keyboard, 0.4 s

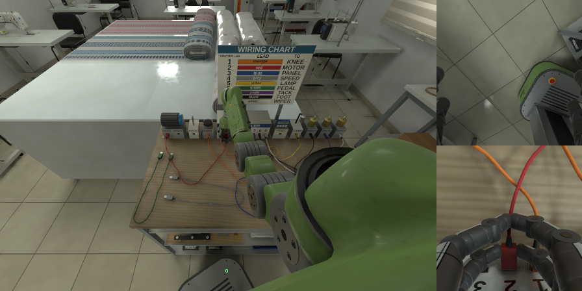R 46 671 620, -6 100 -6, -100 -6 -4, 0, tips 19 -3 146, 18 6 146, -18 13 146, -18 -14 146. L -566 694 -93, 0 100 0, 61 0 79, 126, tips 18 74 147, 18 -74 147, -18 -74 147, -18 74 147. Base. Head -30 50. Camera 719, 0 76 65, 100 0 0

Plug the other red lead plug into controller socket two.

R> r1 w3
